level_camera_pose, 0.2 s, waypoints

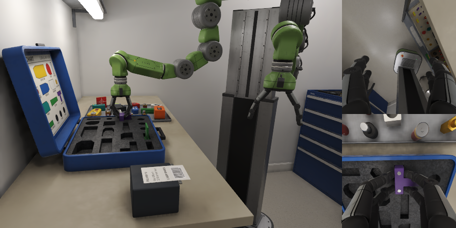R -230 300 1091, 0 100 0, 98 0 22, 14, tips 18 -14 146, 18 16 146, -18 15 146, -18 -15 146. L 348 199 745, 0 100 0, -91 0 41, 126, tips 18 74 147, 18 -74 147, -18 -74 147, -18 74 147. Base. Camera 1225, 1 26 97, 100 -3 0
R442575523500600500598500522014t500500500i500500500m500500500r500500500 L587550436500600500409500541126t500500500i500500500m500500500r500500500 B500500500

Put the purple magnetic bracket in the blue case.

R442576523500600500598500522000t500516493i500479491m500478490r500524489
